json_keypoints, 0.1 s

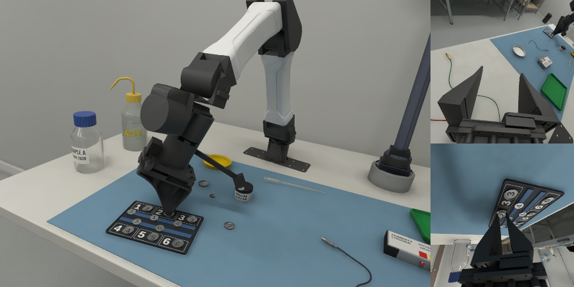R 471 -370 20, 31 -32 -90, 72 69 0, 15. L 312 372 105, 65 -64 -41, -62 -76 19, 75. Camera 801 -92 332, -80 -46 -37, -53 85 8
{"right": {"points": [434.2, -331.6, 127.5, 458.7, -382.3, 20.1, 483.8, -358.2, 20.1]}, "left": {"points": [233.3, 448.9, 154.5, 281.9, 336.3, 114.2, 341.2, 408.3, 96.5]}}

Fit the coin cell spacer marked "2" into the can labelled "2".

{"right": {"points": [434.2, -331.7, 127.5, 457.4, -383.6, 20.1, 485.2, -356.9, 20.1]}}
